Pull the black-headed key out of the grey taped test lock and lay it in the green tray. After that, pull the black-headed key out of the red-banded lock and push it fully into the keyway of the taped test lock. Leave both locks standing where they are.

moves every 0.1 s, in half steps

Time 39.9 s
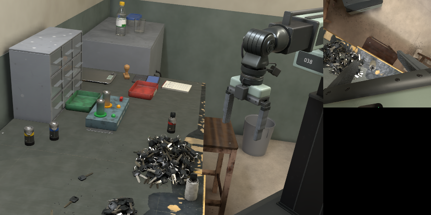C525 R570628498500600501563501422110e589561515

R500500500500500500496
R496500496500504504500
R489500493499512508490
R483498490498518514500
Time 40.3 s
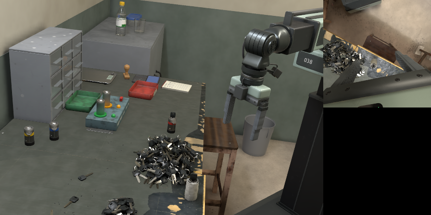C525 R569628497496600500558503419100e589561514

R478496486498524520493
R476494485498526522500
R474492485498528522494
R472490485496528523500
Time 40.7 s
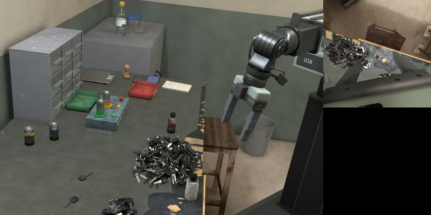C525 R563627494479598502539510408087e594561511

R474488483494526523493
R474486485492526523500
R474484485492526523494
R474482485492526523500
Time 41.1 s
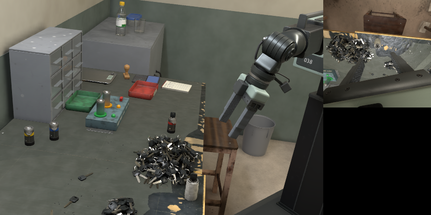C525 R557623490464593503518510402074e598561508

R474480485490526523493
R474478485489524523500
R476476485489524523497
R478478486490520519500
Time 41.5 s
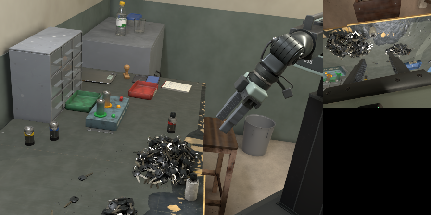C525 R552619487449586504498503400064e601561504

R483482490492514515500
R489488493495508511500
hold
R500498500
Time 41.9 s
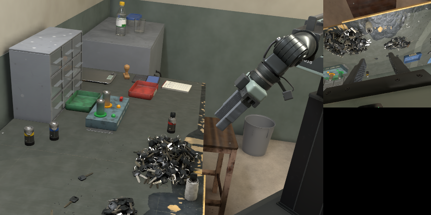C525 R550617485444583504493500400064e603561502

hold
hold
R500502500
R500510500e500510498
R500522500e500522498
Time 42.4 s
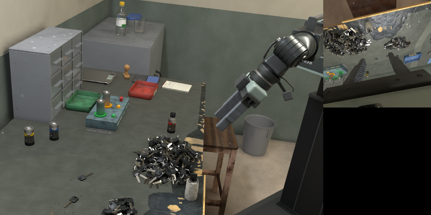C525 R550617486444583504493500400064e603562503

R500534500e500534498
R500542500e498540498
R500550500e496544498
R500558500e490544499
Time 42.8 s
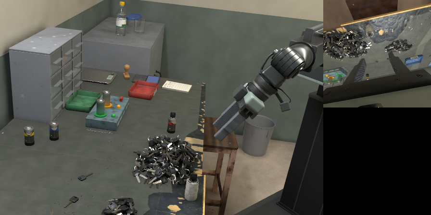C525 R550626486445583504493500400064e603570503

R500556500e492544499
R500552500e498544498
R500552500e498544498
R500552500e498544498
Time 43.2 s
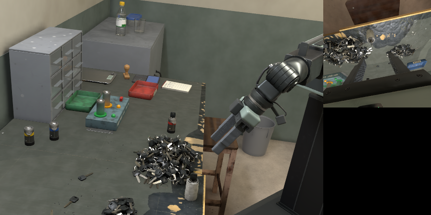C525 R550637486446584504493500400064e602580503

R500550500e500544500
R500548500e500544500
R500552500e498544498
R500552500e498544498
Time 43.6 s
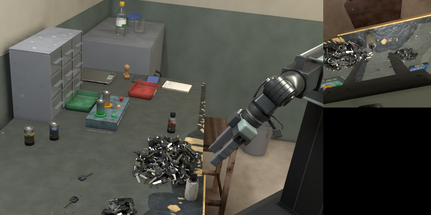C525 R550647486446584504493500400064e602590503

R500552500e498544498
R500550500e500544498
R500550500e500544500
R500552500e500544498
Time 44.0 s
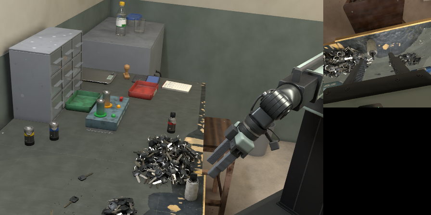C525 R550657486446584504493500400064e602600503

R502550500e500544498
R500546500e502544500
R500540500e506544499
R500530500e506534499
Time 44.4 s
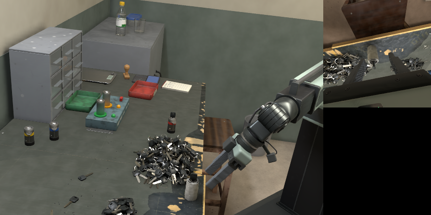C525 R550666486445583504493500400064e603610503

R500514500e502516500
R500502500
hold
hold
hold
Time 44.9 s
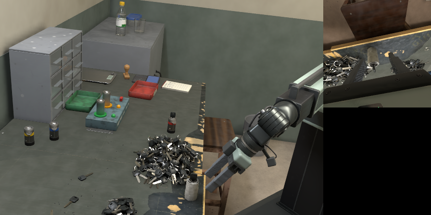C525 R550668485444583504493500400064e603612503

R489500509500504500487
R476500517500506500469
R466500520
R462500520500504500467
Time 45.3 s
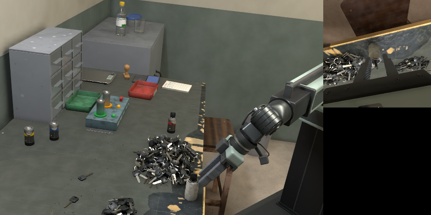C525 R545668488444583505490500400033e599612504

R466500516
R473500509500502500497
R481498506
R488498501
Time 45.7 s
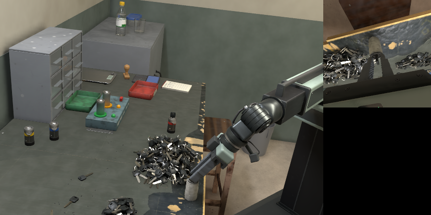C525 R539668491445583506488500401020e593612505

hold
R498500500
R500500502500500500480
hold
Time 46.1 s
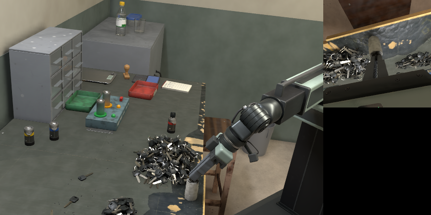C525 R538668491445583506488500401005e592612505

hold
hold
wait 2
R500494498
R500482500e500484500
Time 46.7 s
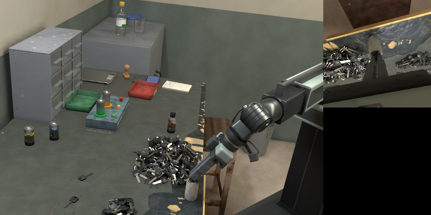C525 R538667491445583506488500401005e593612505

R500466500e502468502
R500452500e504458502
R500444500e508456501
R500444500e508456501
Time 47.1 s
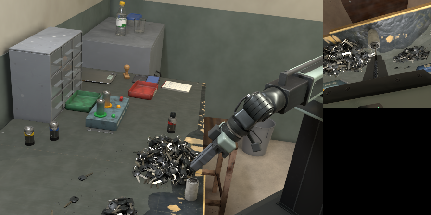C525 R538659491444582507488500401005e593604505

R500450500e502456502
R500464500e494460503
hold
hold
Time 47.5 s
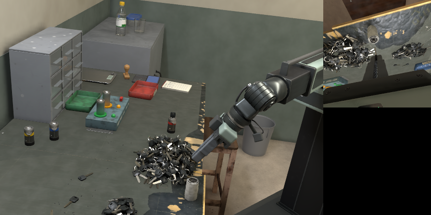C525 R538651491445583506489500401005e592596505

hold
hold
hold
R484498522494506503500
R467494546491512505500
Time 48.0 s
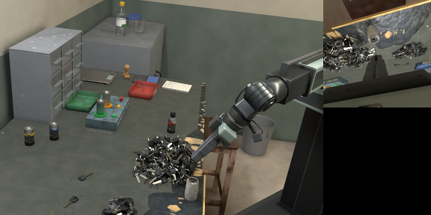C525 R537652493444583506487498401005e592596507

R453494568487516506500
R444492579485520506500
R439490583483520508500
R439490583483520508500
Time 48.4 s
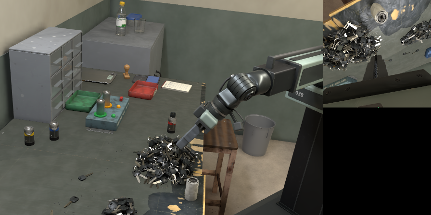C525 R525650509441581504474486405005e584596522

R439492585483520506500
R439492585483520506500
R439492585483520506500
R439492583483520506500
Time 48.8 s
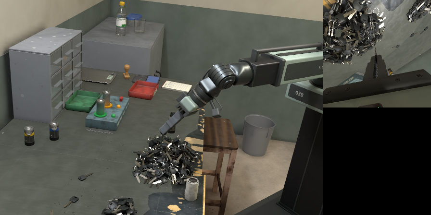C525 R512649528439579502461472412005e575596539

R439492583483518506500
R441492585483518506500
R441492585482518504500
R441494583482518504500
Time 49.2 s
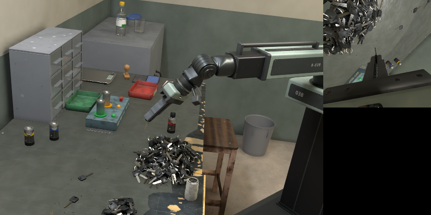C525 R499648546436577500450459424005e565596556

R439494583482516504500
R439494585482516502500
R441496585482516502500
R441496583484516502500
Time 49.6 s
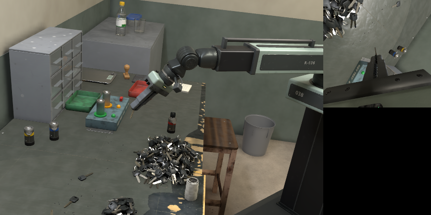C525 R485647565435576497442448437005e553596573

R441494585484516502500
R441496585482516502500
R441496585484516502500
R439496585484514500500
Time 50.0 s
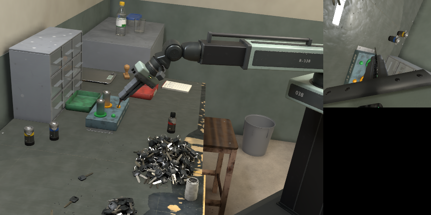C525 R472646584434575495436441451005e541596589

R439498585484514500500
R441498585484514500500
R441498583486514500500
R441498583486514500500
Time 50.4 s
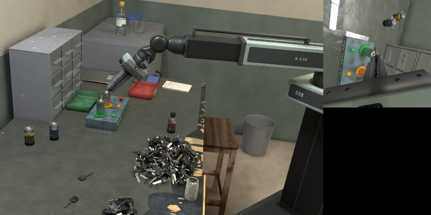C525 R459646602434575492431436466005e528596607

R441498585484512500500
R441500585486512498500
R441500585486512498500
R441500583486512498500
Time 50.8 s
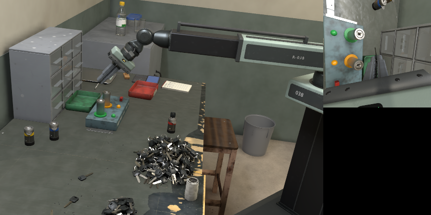C525 R446646621435575490427434480005e514596624

R441500583486512498500
R441500585488512497500
R441502585488512497500
R445502581487512495500
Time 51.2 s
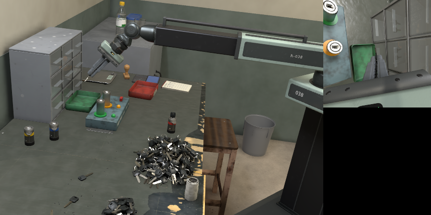C525 R434647637436576488425435492005e500596642

R455502565490508497500
R467500548494506499500
R483498524
hold
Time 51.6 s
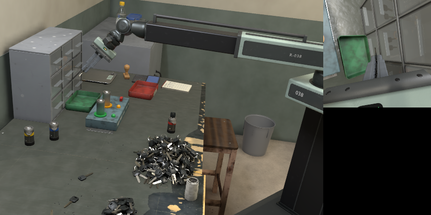C525 R425647650437576486423437501005e491596653

hold
hold
R500502500
R500508500e500508500
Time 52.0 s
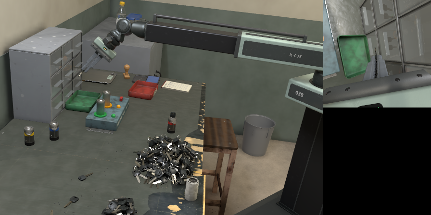C525 R425647650437576486423436501005e492596652

R500520500e500520500
R500534500e500534500
R500546500e496540500
R500556500e492544499
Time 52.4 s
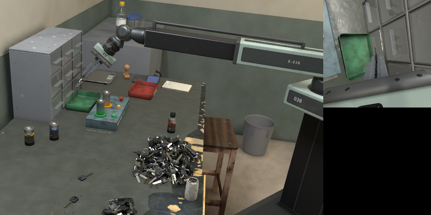C525 R425655650437577487422437501005e492603652

R500558500e492544499
R500552500e496544500
R500550500e498544500
R500550500e498544500
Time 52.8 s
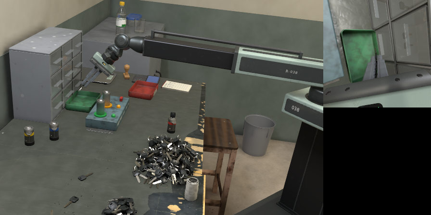C525 R425666650438578487422438501005e491613652

R500550500e500544500
R500550500e500544500
R500550500e500544500
R500548500e500544500
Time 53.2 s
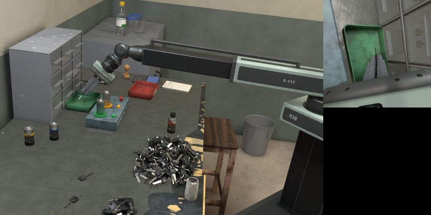C525 R425676650438577487422438501005e491623652

R502538500e506544501
R502524502e506530501
R500508502
hold
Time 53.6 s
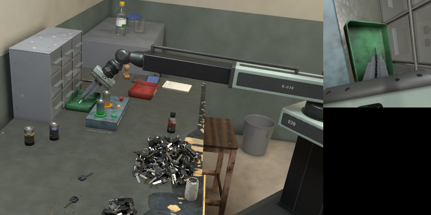C525 R425680650437576486423436501005e492629653

hold
hold
R500500500500500500519
hold
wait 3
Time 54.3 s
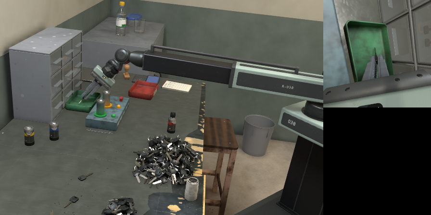C525 R425680650437576486423436501022e492629653

hold
hold
hold
hold
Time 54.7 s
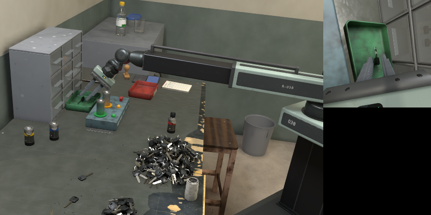C525 R425680650437576486423436501024e492629653

hold
R500498500
R500490500e500490498
R500474500e500474498
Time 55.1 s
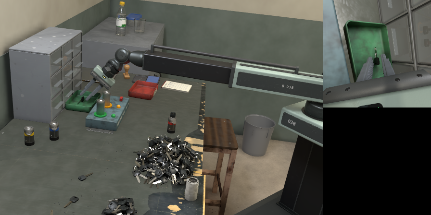C525 R425680650437576486423436501024e492628653

R500460500e500462500
R500448500e504458500
R500444500e508456501
R500446500e506456499
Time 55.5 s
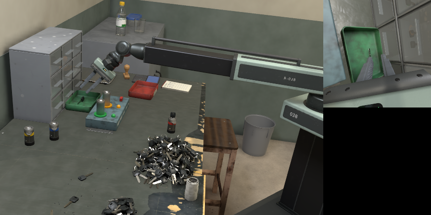C525 R425670650436575486424435501024e492619653

R500448500e502456500
R500450500e502456500
R500450500e502456500
R500450500e502456500
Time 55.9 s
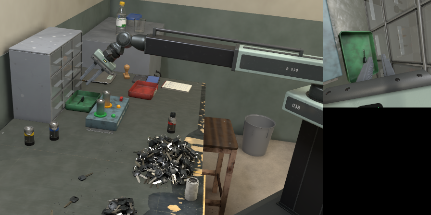C525 R425660650436575486424435501024e492609653

R500450500e502456500
R500454500e500456498
R500464500e494458499
R500480500e496476498
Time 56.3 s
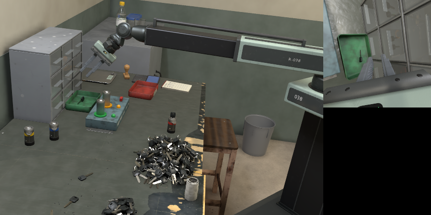C525 R425650650437576486423436501024e492599653

hold
hold
R521504490506494499500
R546506477514488498500
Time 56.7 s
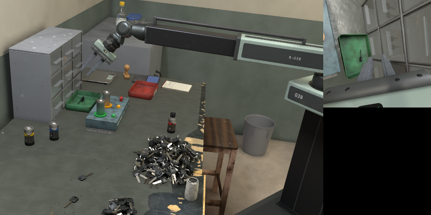C525 R427650650437577487423437498024e493599652

R565506467520482498500
R574510462524476497500
R580512457526474495500
R582512457526474495503
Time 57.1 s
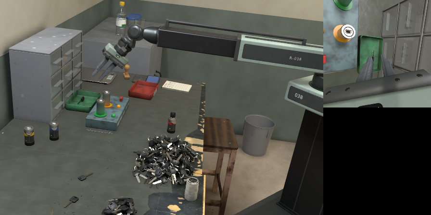C525 R442652641440580490424440475024e507599642

R582512459526474495500
R582512457526472495500
R582512457523472493500
R582512459521472494500
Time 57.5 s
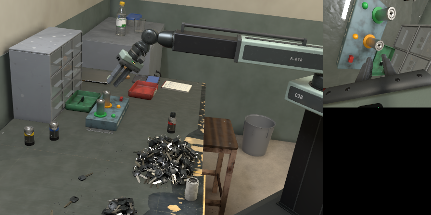C525 R461654632445583494430450449027e522599632

R582512457521472494500
R582510457523472493504
R582510457521472492500
R584512457519472492500
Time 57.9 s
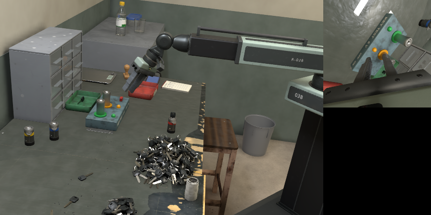C525 R479656622450586497442463427031e538598622

R582512459519470492500
R584510457521470492505
R584508457519470492500
R584508457517470490503
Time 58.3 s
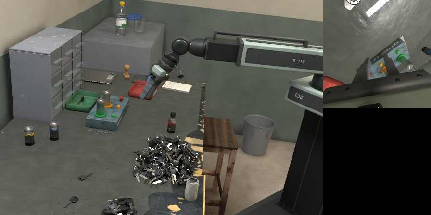C525 R497658613454589499459478411036e553599612

R582510459517470490500
R582510457517470490503
R584510455517468490500
R580506459515470490500
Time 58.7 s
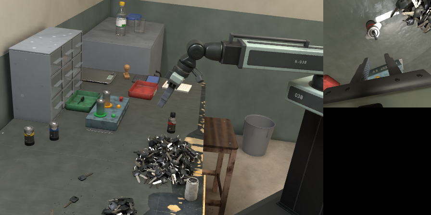C525 R513660605459591501477491403042e568599603

R567506466511476491500
R548506477507482493500
R525504487504490496500
R506502495502496498503
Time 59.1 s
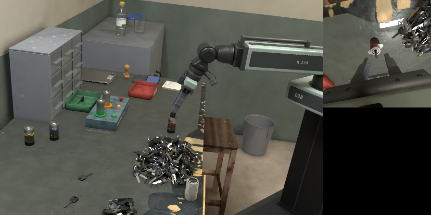C525 R527661598464593502494500400042e576599598

hold
hold
hold
hold
hold
